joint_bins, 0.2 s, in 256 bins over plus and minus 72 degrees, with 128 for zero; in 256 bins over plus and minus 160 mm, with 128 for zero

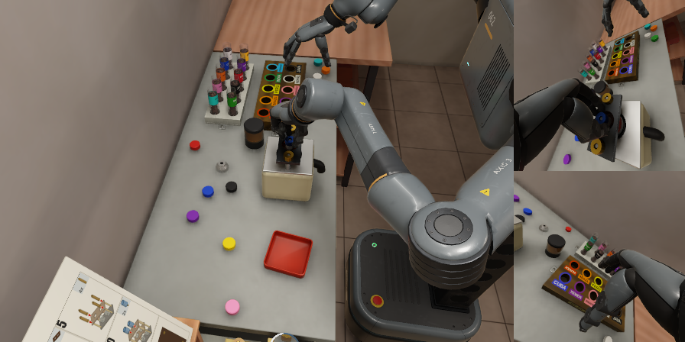R joints 45 100 -68 140 38 -50 78, 489 -260 996, 0 0 -100, 100 0 0, 96, tips 17 -13 122, 29 106 123, 6 107 125, -18 107 121. L joints 55 63 -66 126 57 -53 30, 508 46 981, -1 1 -100, -64 77 2, 25, tips 16 -25 123, 25 -66 124, 6 -67 124, -13 -42 59. Torso joints 703. Base. Camera 472 717 1642, 12 -64 -76, -99 -16 -2

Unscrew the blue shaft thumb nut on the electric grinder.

128 128 128 128 128 128 128 255 128 128 128 128 128 128 128 128 128 128 128 128 135 127 129 118 168 131 73 68 128 128 128 128 128 128 128 127 128 128 128 130 128 128 128 128
